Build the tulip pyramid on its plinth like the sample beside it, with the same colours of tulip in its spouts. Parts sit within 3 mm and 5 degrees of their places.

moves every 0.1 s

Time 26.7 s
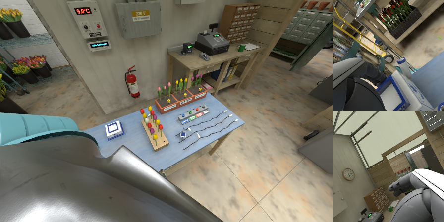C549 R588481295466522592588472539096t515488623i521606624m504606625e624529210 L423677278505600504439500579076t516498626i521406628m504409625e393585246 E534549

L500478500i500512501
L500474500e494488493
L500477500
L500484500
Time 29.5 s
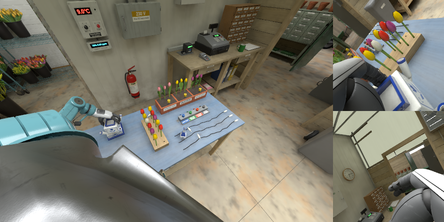C549 R588481295466522592588472539096t515488623i521606624m504606625e624529210 L405651356499600506404501472075t515498625i520408627m504409626e394588281 E534549

L468514531501484501500
L473516526501485501500t499473499i500509501m501514498
L483516516500489501500
L493515507500494501500
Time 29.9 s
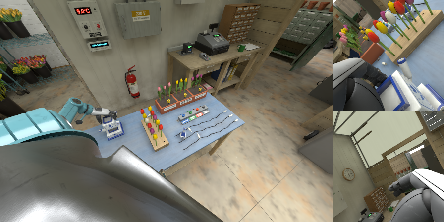C549 R588481295466522592588472539096t515488623i521606624m504606625e624529210 L395658365498600505411501454075t514498625i521408627m504409625e398587293 E534549

L498510502
hold
hold
hold
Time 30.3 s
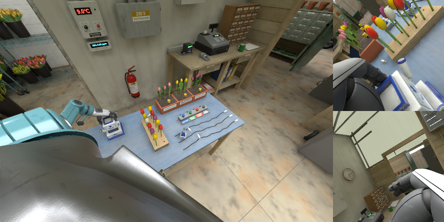C549 R588481295466522592588472539096t515488623i521606624m504606625e624529210 L395660365497600506411500454075t514498625i521408627m504409625e400587294 E534549

L500503500501499500500
L500508500501498500500
L500510500
L500509500
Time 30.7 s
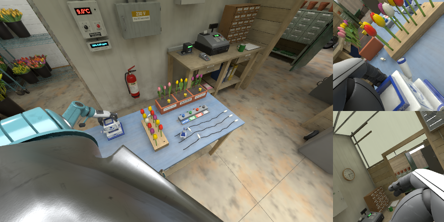C549 R588481295466522592588472539096t515488623i521606624m504606625e624529210 L395663366497600506412501452075t514498625i521408627m504409625e401588295 E534549

L500507500
L500506500
L500503500
hold
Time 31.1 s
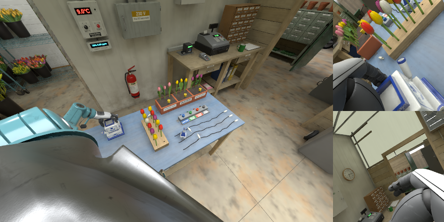C549 R588481295466522592588472539096t515488623i521606624m504606625e624529210 L395666365497600506412501452075t514498625i521408627m504409625e402589297 E534549

L500499500
hold
L500500500t500480500i500507501m500511499
Lt500493501i500502501m500504500
Lt500501500i500499500m500499500
Lt500501500i500499500m500498500
Lt500501500i499500500m500498500
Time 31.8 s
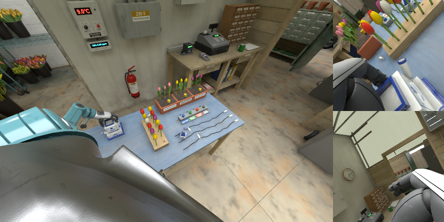C549 R588481295466522592588472539096t515488623i521606624m504606625e624529210 L395666366497600507412501452080t514502625i521405627m504408625e402589297 E534549

Lt500501500i500499500m500497500
hold
Lt500500501
hold
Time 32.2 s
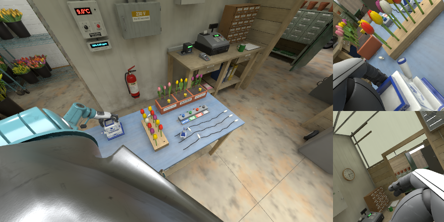C549 R588481295466522592588472539096t515488623i521606624m504606625e624529210 L395666366497600506412501452084t514503625i521403627m504405625e402589297 E534549

hold
Lt500499500
L500499500t501504499i500497499m500494500
L500489500500499500500t501506499i500494498m500491500
L500478497500498500500t501502499i500492498m500500499
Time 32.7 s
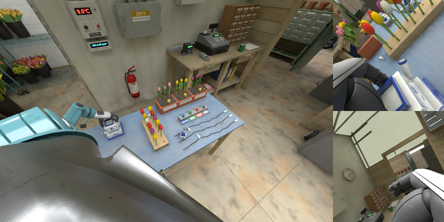C549 R588481295466522592588472539096t515488623i521606624m504606625e624529210 L395664366497600506413501451089t515506625i521403627m504401626e401589296 E534549

L501475487500494500500t501497500i500493498m500504500
L502478475500490499500t500496500m500505500
L503482465500485499500t500496500m500502500
L503484459500482500500t500491501i500507502m500504500
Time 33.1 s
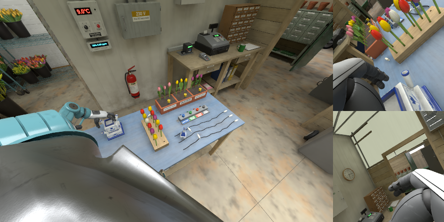C549 R588481295466522592588472539096t515488623i521606624m504606625e624529210 L395655359496600506418501443088t515504625i521396625m504404625e395590276 E534549

L503486456500481500500t500499500i500502501m500501500
L503486457500481499500i500504500
L503487458500481499500t500503499i500500499
L503488460500481499500m500499500
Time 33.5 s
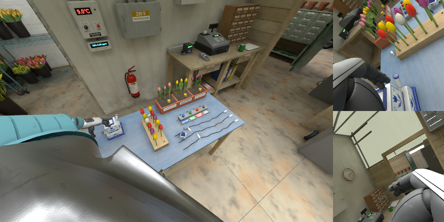C549 R588481295466522592588472539096t515488623i521606624m504606625e624529210 L397648338495600505440501420082t515501625i521403627m504405625e396590249 E534549

L502490465500481499500
L499493471500481500500e522503463
L497498479500481500500t500496501i500494499m500501500
L495502486500481500500t500486501i500501500m500504500
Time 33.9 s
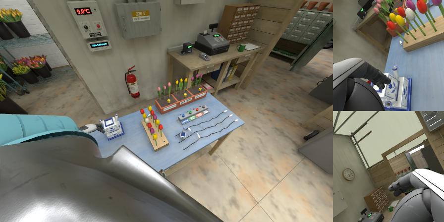C549 R588481295466522592588472539096t515488623i521606624m504606625e624529210 L396645325494600504466501406082t515501624i521404627m504405625e405590233 E534549

L493506493500481499500t500501500i500497498m500499500
L492508498500481499500i500501499
L491509500500481500500i500500499
L490510501500481500500i500502500m500499500
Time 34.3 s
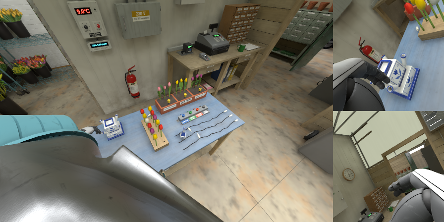C549 R588481295466522592588472539096t515488623i521606624m504606625e624529210 L393648323494600502493502400082t515501625i521403626m504405625e413595230 E534549

L490510501500481500500t500501500
L491509501499482500500
L491509501499482500500
L490510500500481501500e513509505
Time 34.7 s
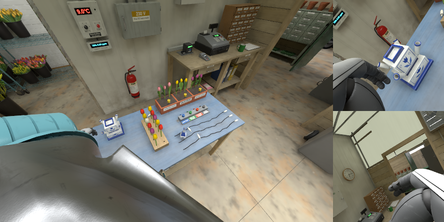C549 R588481295466522592588472539096t515488623i521606624m504606625e624529210 L389652323495600500521501402082t515502625i521405626m504404625e421601233 E534549

L490510500500481501500e505504503
L491509500500481500500e505505505
L490509501500481500500e506506508
L491510501500481500500e508507510
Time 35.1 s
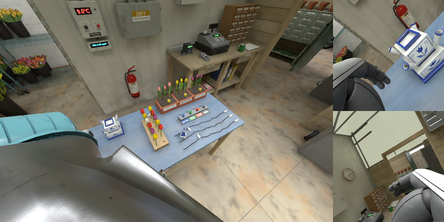C549 R588480295466522592588472539096t515488623i521606624m504606625e624529210 L385656323495600498545501411082t515502625i521405626m504404625e424603235 E534549

L491509501500481500500e506506510
L491509501500481500500e508508512
L490509501500481500500e512510515
L490510500500481500500e510509515
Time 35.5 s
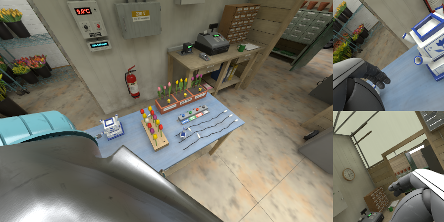C549 R588481295466522592588472539096t515488623i521606624m504606625e624529210 L381660324496600497571501429082t515502625i521405626m504404625e428607241 E534549

L490510500500481500500e505506514
L489509501500481500500e506507517
L486508501500481500500e508508520
L482507501500481501500
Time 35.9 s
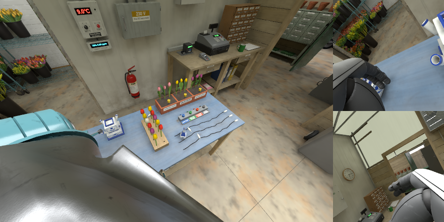C549 R588481295466522592588472539096t515488623i521606624m504606625e624529210 L376664324497600496588500452082t515502625i521405626m504404625e430610248 E534549

L475504501499481501500
L468502501499482500500
L460500501500483500500
L456498501500484500500
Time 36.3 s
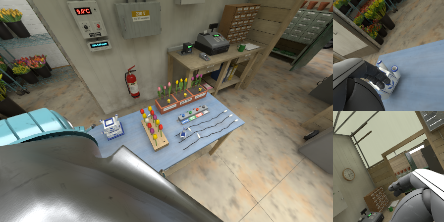C549 R588481295466522592588472539096t515488623i521606624m504606625e624529210 L365666324498600495597500474082t515502625i521405626m504404625e427611259 E534549

L454496501500484500500
L454495501500485500500
L455495501500486501500
L456496501500486501500
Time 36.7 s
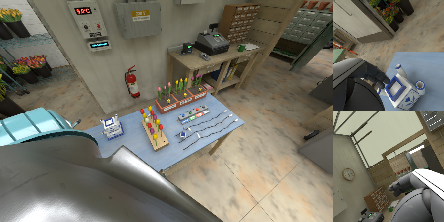C549 R588481295466522592588472539096t515488623i521606624m504606625e624529210 L343664324500600495600500500082t515502625i521405626m504404625e416607272 E534549

L464497501500488500500
L474497501500492500500
L486498500500496501500
hold
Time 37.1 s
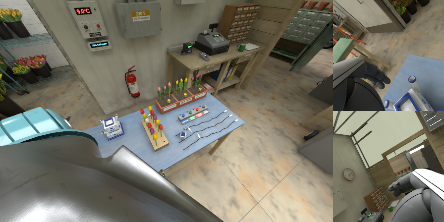C549 R588481295466522592588472539096t515488623i521606624m504606625e624529210 L331663324501600495599500513082t515502625i521405626m504404625e409600281 E534549

hold
L500500500500500500500
hold
L500500500
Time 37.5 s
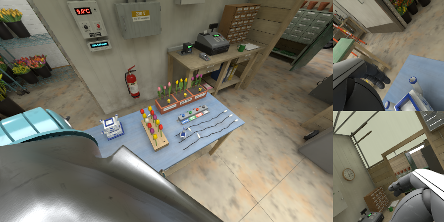C549 R588481295466522592588472539096t515488623i521606624m504606625e624529210 L331663324501600495599500513082t515502625i521405626m504404625e408600281 E534549

L500502500
L500510500
L500518500
L500522500
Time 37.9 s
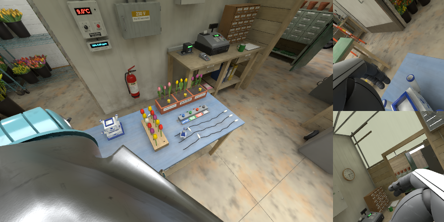C549 R588481295466522592588472539096t515488623i521606624m504606625e624529210 L331667324501600495599500513082t515502625i521405626m504404625e408600282 E534549

L499522500
L499522499
L500521500
L501519500
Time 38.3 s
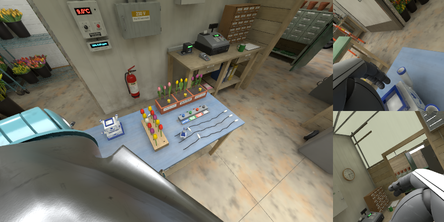C549 R588481295466522592588472539096t515488623i521606624m504606625e624529210 L331676324501600495599500513082t515502625i521405626m504404625e406597287 E534549

L500515499499500500500
L499509500
L500503500
hold
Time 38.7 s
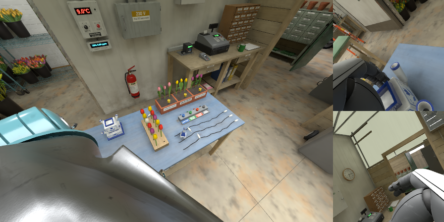C549 R588481295466522592588472539096t515488623i521606624m504606625e624529210 L331681324501600494599500513082t515502625i521405626m504404625e404592293 E534549

Lt500498500m500503500
Lt500496500i500503500m500505500
hold
Lt500496500m500505500
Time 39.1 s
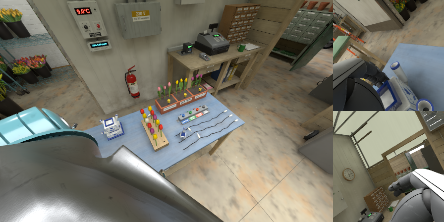C549 R588481295466522592588472539096t515488623i521606624m504606625e624529210 L331681324501600494599500513076t515498625i521407626m504408625e404593292 E534549

Lt500496500i501503500m500505500
Lt500496500m500505500
Lt500496500i500503500m500505500
Lt500496500i500503500m500505500
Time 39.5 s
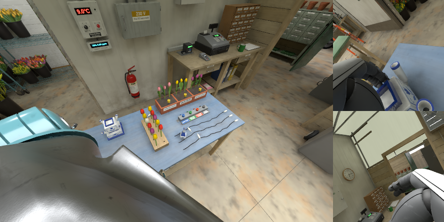C549 R588481295466522592588472539096t515488623i521606624m504606625e624529210 L331681324501600494599500513067t515494625i521410626m504414625e404593292 E534549

Lt500496500m500505500
Lt500496500i500503500m500505500
Lt500496500i500503500m500500499
Lt500501500i500503500m500499500
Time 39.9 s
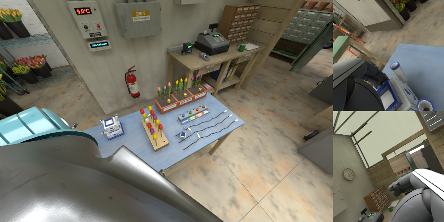C549 R588481295466522592588472539096t515488623i521606624m504606625e624529210 L331681324501600494599500513061t516491625i521414626m504417625e404593292 E534549

Li500503500
Li500503500
Li500503500
Li500504500
hold
Lt500491500i500504500m500503500
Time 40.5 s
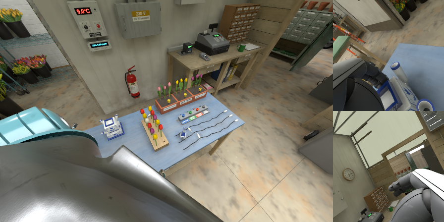C549 R588481295466522592588472539096t515488623i521606624m504606625e624529210 L331681324501600494599500513061t515493625i521417626m504416625e404593292 E534549

Lt501481499i500510499m500507499
Lt501472496i499516498m500509498
L499499500
L499492500t501473495i499519497m500511498
L500484500
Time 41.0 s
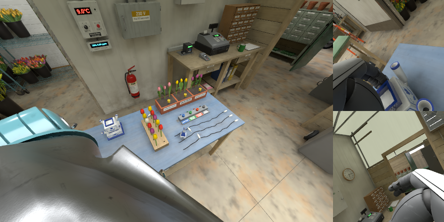C549 R588481295466522592588472539096t515488623i521606624m504606625e624529210 L331679324501600494599500513056t515489625i521418626m504418625e404594291 E534549

L500478500
L500474500
L500477500
L500484500
